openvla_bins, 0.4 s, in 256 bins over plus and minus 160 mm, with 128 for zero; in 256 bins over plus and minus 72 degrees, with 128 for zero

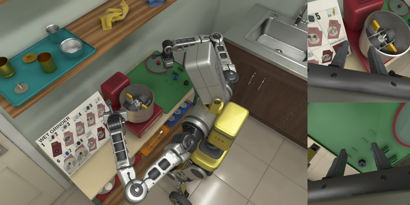R 83 -215 1582, 0 58 82, -29 -78 55, 51. L -195 43 1219, -13 -25 96, 99 -14 10, 40. Base. Camera 1348, 0 -57 -82

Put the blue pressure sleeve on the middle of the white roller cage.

169 122 188 128 113 107 118 128 128 128 128 128 128 93 128 128 128
